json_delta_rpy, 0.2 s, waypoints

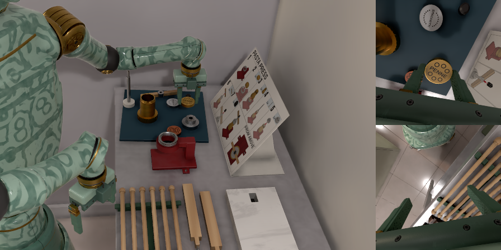R 348 15 149, 0 0 -100, 0 100 0, 110. L 238 624 97, 0 1 -100, 74 67 0, 50. Base. Camera 884 -502 1039, -38 67 -63, 84 54 7

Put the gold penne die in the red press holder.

{"right": {"position": {"x": 0.1, "y": -0.2, "z": 0.0}}, "left": {"position": {"x": 16.5, "y": -54.5, "z": 22.5}, "rotation": {"roll": -0.5, "pitch": 0.1, "yaw": -17.6}, "grip": 0.36}, "base": {"forward": -0.1, "left": 0.1, "turn_left": 0.0}}
